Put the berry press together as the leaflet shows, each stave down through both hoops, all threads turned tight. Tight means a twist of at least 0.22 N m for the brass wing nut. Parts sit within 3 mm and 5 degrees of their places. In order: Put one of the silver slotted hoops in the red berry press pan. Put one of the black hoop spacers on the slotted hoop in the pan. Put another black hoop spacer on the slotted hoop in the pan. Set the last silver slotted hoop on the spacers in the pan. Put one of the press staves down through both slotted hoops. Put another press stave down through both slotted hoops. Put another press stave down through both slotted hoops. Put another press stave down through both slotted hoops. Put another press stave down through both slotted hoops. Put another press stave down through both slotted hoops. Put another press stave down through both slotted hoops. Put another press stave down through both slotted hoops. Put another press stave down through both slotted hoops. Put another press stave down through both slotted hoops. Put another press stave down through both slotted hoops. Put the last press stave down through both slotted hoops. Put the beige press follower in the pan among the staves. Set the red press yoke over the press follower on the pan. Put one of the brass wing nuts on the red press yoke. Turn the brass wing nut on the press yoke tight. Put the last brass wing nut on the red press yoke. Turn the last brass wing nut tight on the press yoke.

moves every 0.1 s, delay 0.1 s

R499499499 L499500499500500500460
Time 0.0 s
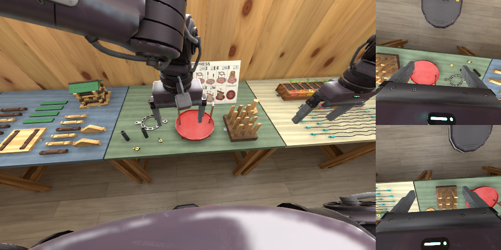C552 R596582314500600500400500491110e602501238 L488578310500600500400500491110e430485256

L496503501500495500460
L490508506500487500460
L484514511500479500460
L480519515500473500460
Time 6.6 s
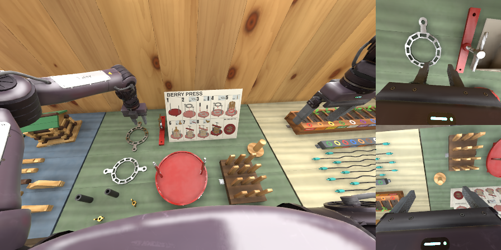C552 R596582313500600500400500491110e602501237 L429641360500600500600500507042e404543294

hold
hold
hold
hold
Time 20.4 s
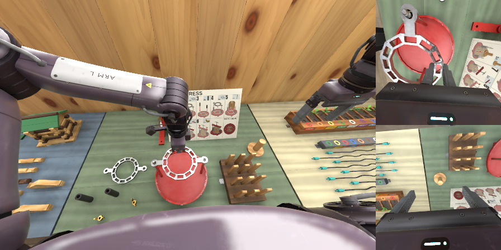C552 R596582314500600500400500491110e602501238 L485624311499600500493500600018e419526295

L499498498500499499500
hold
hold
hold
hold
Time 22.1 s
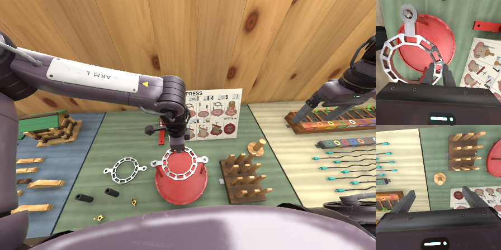C552 R596582314500600500400500491110e602501238 L485624310501600498493502600018e417526295

L499503499
L499503498
L499502498
hold
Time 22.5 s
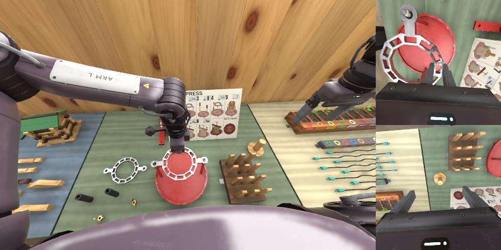C552 R596582314500600500400500491110e602501238 L485625310501600498493502600018e418527295

L499500498
hold
hold
L499511499499500499500
L499524499
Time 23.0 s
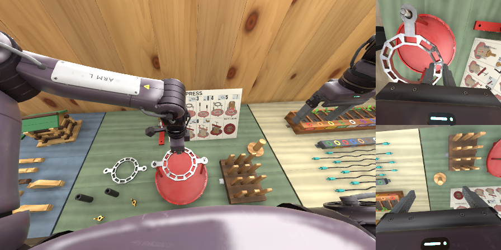C552 R596582313500600500400500491110e602501238 L485628310501600498493503600018e418528296

L499534499e508517508
L499538499
L500539499
L500539498
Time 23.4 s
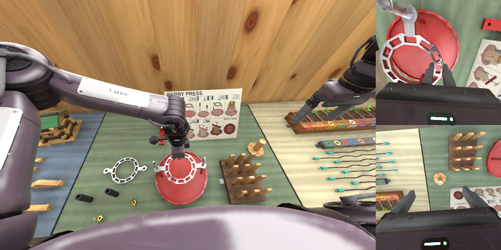C552 R596582314500600500400500491110e602501238 L485642310501600497493503600018e420535298

L499538498
L499535499
L499527499e508516504
L499519499e506511502
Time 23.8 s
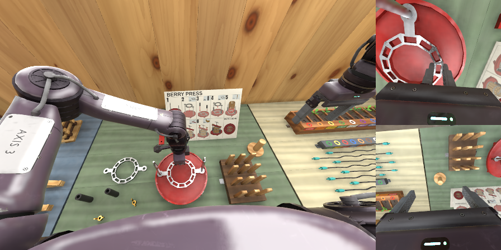C552 R596582313500600500400500491110e602501238 L485659310501600497493503600018e423546301

L499513499e505510501
L499510498e504508501
L499504499
hold
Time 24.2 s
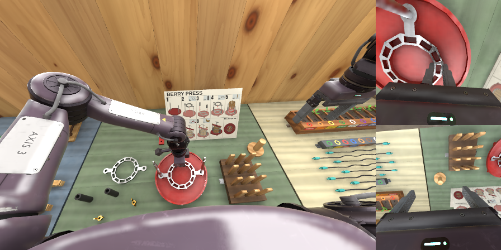C552 R596582314500600500400500491110e602502238 L485664310501600497493503600018e425550302

hold
hold
L499500498500500500515
hold
hold
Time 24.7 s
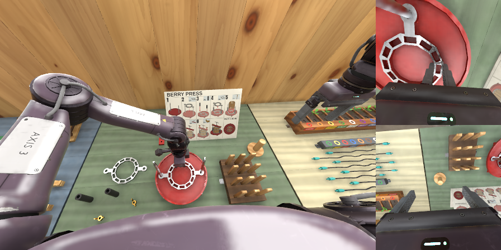C552 R596582313500600500400500491110e602501238 L485664310501600498493502600018e425550302

hold
hold
L499500501
L499498501
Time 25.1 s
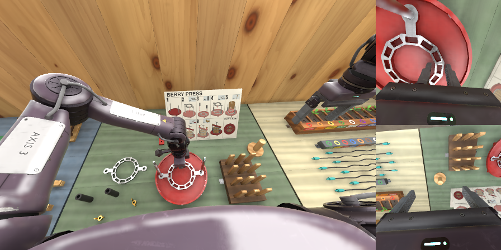C552 R596582314500600500400500491110e602501238 L485664310501600498493502600033e425550302

L499489501
L499477499
L499467498
L498461498e492475495
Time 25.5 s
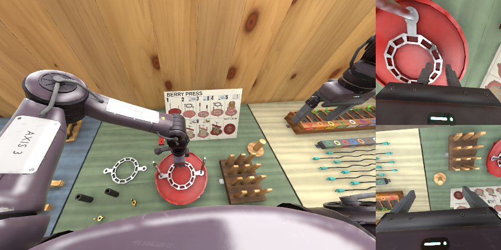C552 R596582314500600500400500491110e602501238 L485660310501600498493503600033e424547301

L495454499e490469492
L492449499500501501500
L488447498501502503500
L483448497501502504500
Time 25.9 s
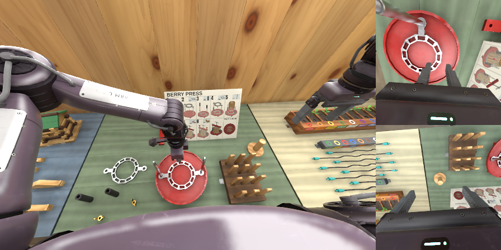C552 R596582313500600500400500491110e602501238 L483640310501600498493502600033e419534298

L475451497502503505500
L467457496503504506500e483468478
L458466495503506508500e486463473
L451476495503506509500e485469473
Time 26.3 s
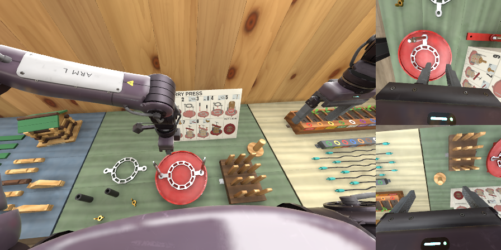C552 R596582314500600500400500491110e602501238 L473619309494600502498498600033e411520290

L446489494504506510500e482482477
L443500494504507512500
L443508495504507512500
L446514495503507511500
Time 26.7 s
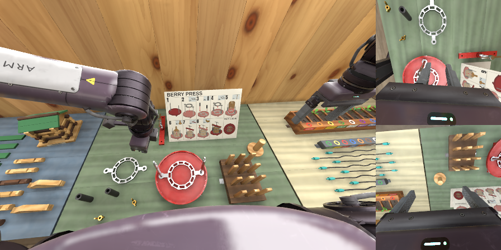C552 R596582314500600500400500491110e602501239 L450613308479597509509493599033e403511280

L451517495503506510500e488505494
L456517495503505510521
L463516495502504508500
L468515495501504507500
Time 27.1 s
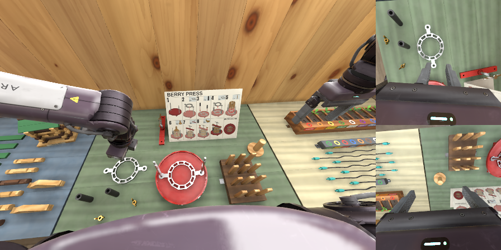C552 R596582314500600500400500491110e602501238 L429620306466593516519490598033e396513276

L465517496502504508500
L458521496502505509500e493511502
L453524495502505510500e489516501
L451525495502505511500e475532497
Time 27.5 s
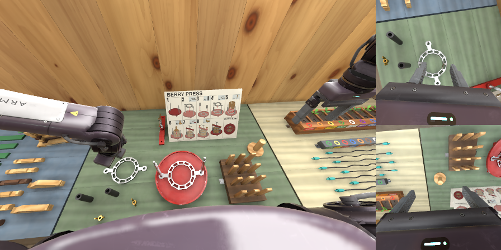C552 R596582314500600500400500491110e602501238 L413628305456588520527491596054e392518276

L451525494502505511500e466544490
L451525494502505511500e464547482
L451526495502505511500e467544475
L451526495502505511500e473539472
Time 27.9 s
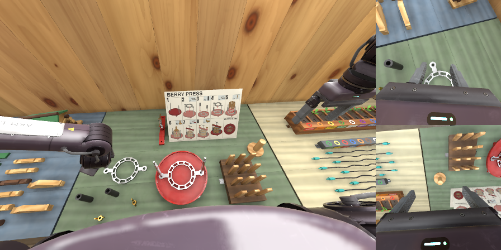C552 R596582314500600500400500491110e602502238 L389641303443578527536494593054e376539268

L453525494501504511500e477534469
L457524495501504510500e480528466
L465520496501503508500e485520470
L475515497501502506500e491513478
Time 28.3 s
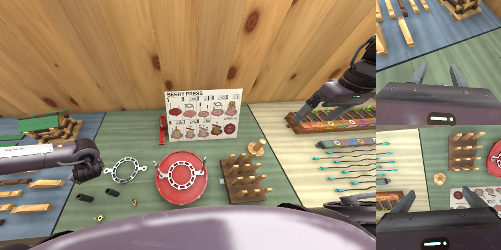C552 R596582314500600500400500491110e602501238 L372651302435569532542499591054e368549258

L488508499501501503500e495507489
hold
hold
hold
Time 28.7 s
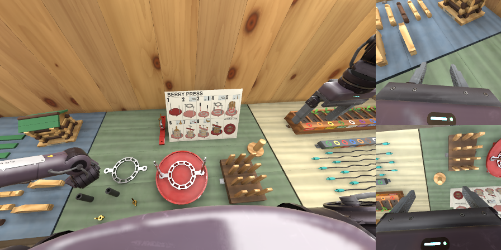C552 R596582314500600500400500491110e603501239 L365656301431565533544501590054e366553252

hold
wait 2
L501499500
hold
hold
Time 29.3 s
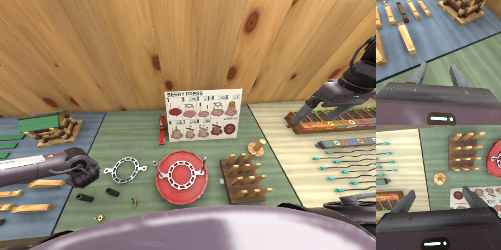C552 R596582314500600500400500491110e603501239 L365655302431565533544500590054e366553252

hold
R500497499 L500498499
R500492499e500492502 L500492499e500492502
R500485498e500484502 L500484499e501484502
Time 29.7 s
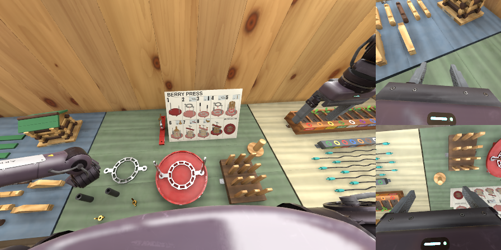C552 R596582314500600500400500491110e602502239 L365655302431565533544500590054e366553252

R500478498e499479502 L500478498e500479501
R501473498e497477502 L500473498e499479497
R500475499e498478502 L500475499e499479498
R500479499e499479503 L500478499e500480501
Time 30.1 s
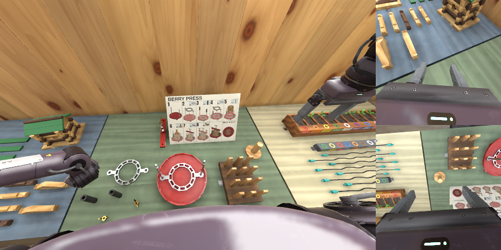C552 R596580314500600500400500491110e602502238 L365653302431565533544500590054e365554251

R500481499e500480503 L499481499e501480503
R500481499e500480502 L500481500e501480503
R500480499e500480502 L500480499e501480502
R501480498e500480502 L500479498e500480501
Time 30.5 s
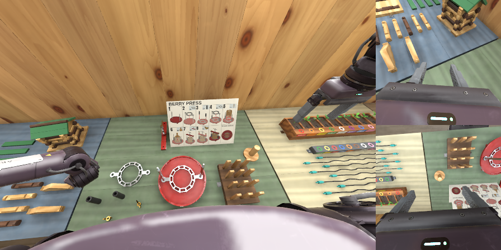C552 R596580314500600500400500491110e602502238 L365654302431565533544500590054e366554251

R501483498e502481503 L500483499e501481504
R500490498e503486503 L500490499e502485507
hold
hold
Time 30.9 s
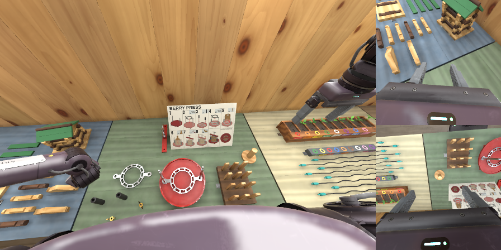C552 R596582314500600500400500491110e603502239 L365656302431565533544500590054e366553252

hold
hold
hold
B496499500
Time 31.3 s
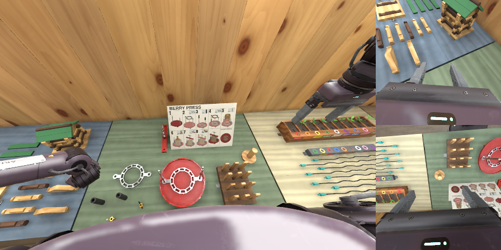C552 R596582314500600500400500491110e603502238 L365656301431565533544500590054e366553252

B485494500
B471488500
B459484500
B452482500
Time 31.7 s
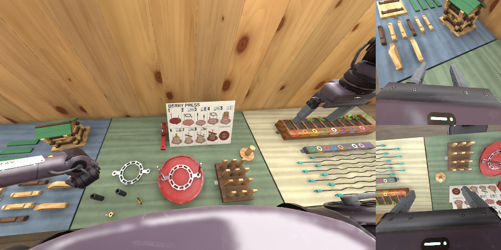C553 R597582312500600499400500491110e603501237 L366656300432565533544500590054e366553250

B451482500
B458484500
B471488500
B486494500
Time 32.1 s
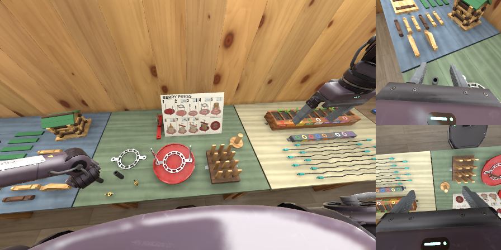C552 R596582315500600501400500491110e600502243 L365655303431564534544500590054e364553257

hold
hold
hold
hold
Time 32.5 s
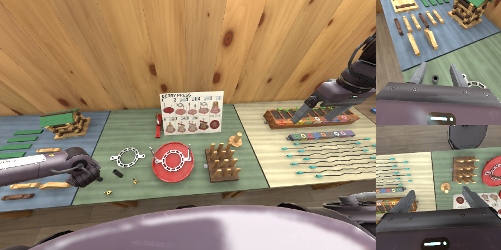C553 R596582314500600499400500491110e603501238 L365656301432565533544501590054e367553251

hold
hold
hold
hold
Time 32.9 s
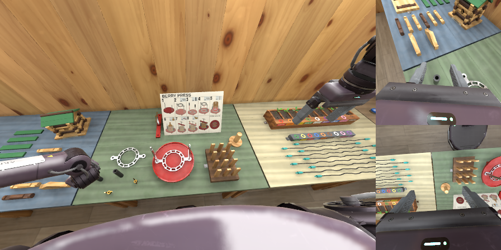C552 R596582314500600500400500491110e602502239 L365655302431565533544500590054e365553253

hold
L498510500e501505502
L498519499e501511504
L498525499e502514507
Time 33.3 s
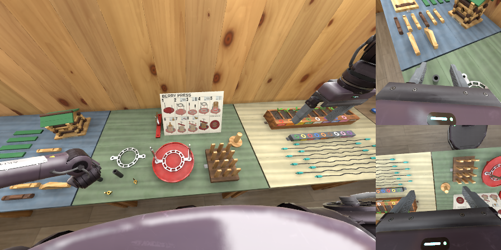C552 R596582314500600500400500491110e603501238 L365660302431565533544500590054e366555252

L498527499e502514508
L498523500e502513504
L500517500e501511502
L500509499e501506501
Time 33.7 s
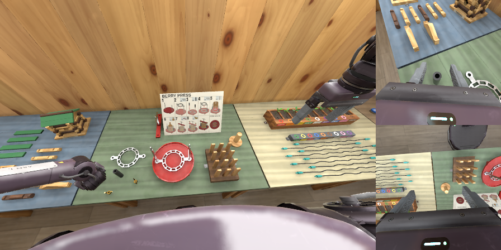C552 R596582314500600500400500491110e603502239 L364669302431564533544500590054e367560255

hold
hold
hold
L501507499e501506502
